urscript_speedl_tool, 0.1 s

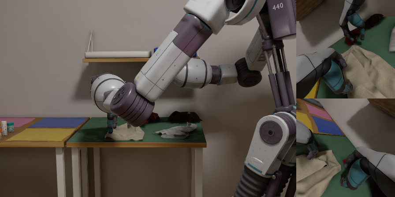R -38 379 2073, 0 100 0, -53 0 85, 39, tips 21 28 153, 29 87 154, 6 87 154. L -174 410 1947, 0 100 4, -3 4 -100, 64, tips 22 -16 153, 30 -100 154, 6 -100 155. Base. Camera 1202, 0 14 99, 100 1 0

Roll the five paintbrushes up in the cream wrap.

speedl(in_tool([0.000, 0.000, 0.000, 0.00, 0.00, 0.00]), a=5) # right
rq_move(172) # right
set_thumb([0.000, 0.000, 0.000]) # right
set_index([0.000, 0.000, 0.000]) # right
set_middle([0.000, 0.000, 0.000]) # right
speedl(in_tool([0.001, 0.003, -0.040, 0.00, 0.00, 0.00]), a=5) # left
rq_move(120) # left
set_thumb([0.004, -0.028, 0.000]) # left
set_index([0.000, 0.014, 0.000]) # left
set_middle([0.000, 0.020, 0.000]) # left
set_base([0.000, 0.000, 0.00])
